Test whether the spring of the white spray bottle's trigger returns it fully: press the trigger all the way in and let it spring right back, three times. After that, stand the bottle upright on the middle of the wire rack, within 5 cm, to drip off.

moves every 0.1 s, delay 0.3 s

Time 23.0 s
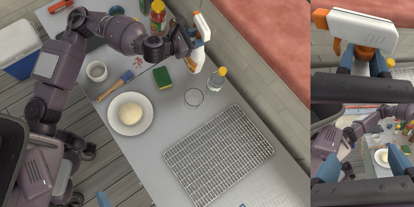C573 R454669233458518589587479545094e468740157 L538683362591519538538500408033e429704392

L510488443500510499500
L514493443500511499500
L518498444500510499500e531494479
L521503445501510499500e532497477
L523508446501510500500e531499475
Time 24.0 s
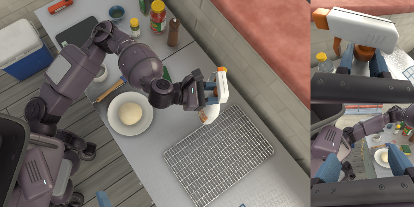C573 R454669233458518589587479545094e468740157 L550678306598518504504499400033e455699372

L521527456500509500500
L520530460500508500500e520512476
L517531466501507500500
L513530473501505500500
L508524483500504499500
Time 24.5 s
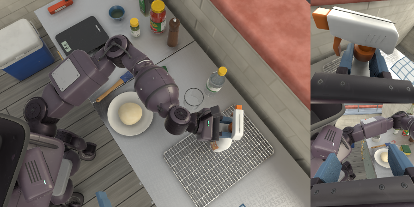C573 R454669233458518589587479545094e468740157 L562691282598518487487499401033e467700358

L504518491
L501509498
L499502500
hold
hold
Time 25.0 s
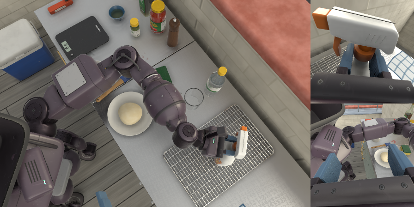C573 R454669233458518589587480545094e468740157 L568704271596518480480499402033e473706351

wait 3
L499497500
L499497500
hold
hold
L499499500
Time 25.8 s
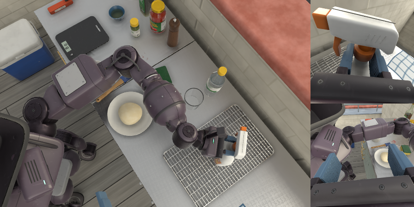C573 R454669233458518589587480545094e468740157 L567705271596518481480500402033e473706351

L499501500
L499504500
L499504500
L499504500
L499503500
L499505500
L500498500
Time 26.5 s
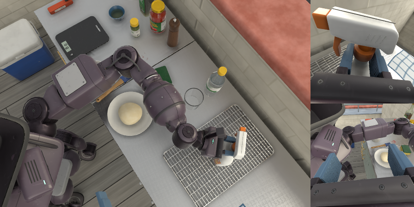C573 R454669233458518589587480545094e468740157 L567707271596518481480500402033e473707351

hold
hold
hold
hold
hold
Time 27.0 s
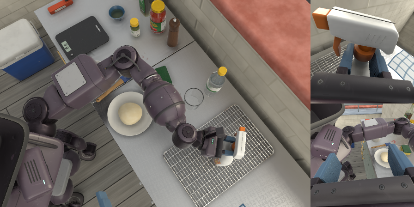C573 R454670233458518589587480545094e468740157 L568707271596518481480500402033e473707351

L499500500500500500510
L499500500500500500508
hold
hold
L498501500
L490500502
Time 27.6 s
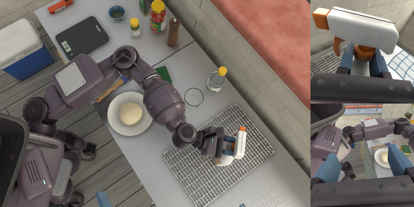C573 R454669233458518589587479545094e468740157 L567707271597518481480499402033e473707351

L480499504
L473499506
L470498506500500500519
L467493506
L464487506500500500540e486495518
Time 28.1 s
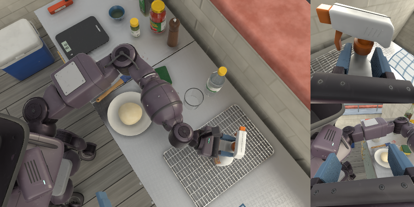C573 R454669233458518589587479545094e468740157 L563707272597518481480500402041e472706354

L464482507500500500540e486495517
L468483506500500500540e488496514
L476486504500500500531e490495511
L484491503
L492494502
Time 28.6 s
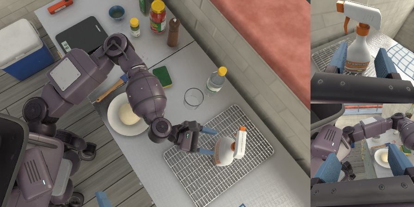C573 R454669233458518589587479545094e468740157 L547703275597517481480500402056e465703363

hold
hold
hold
hold
hold
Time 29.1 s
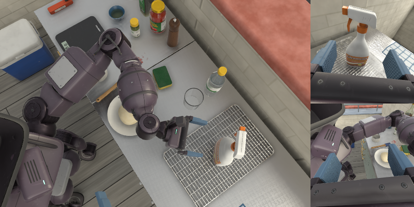C573 R454669233458518589587479545094e468740157 L538698277597517481480500402094e462702366

hold
hold
L500500499
hold
hold
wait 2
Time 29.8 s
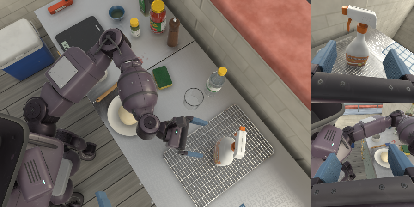C573 R454669233458518589587479545094e468740157 L538698277597517481480500402094e462702366

hold
hold
hold
hold
hold
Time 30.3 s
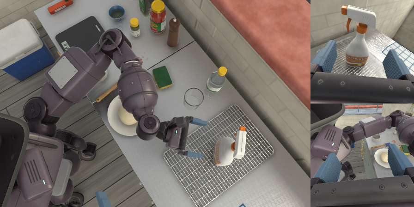C573 R454669233458518589587479545094e468740157 L538698277597517481480500402094e462702366

hold
hold
hold
hold
hold
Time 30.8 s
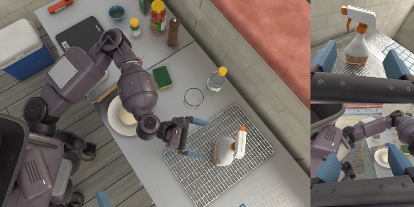C573 R454669233458518589587479545094e468740157 L538698277597517481480500402094e462702366

done
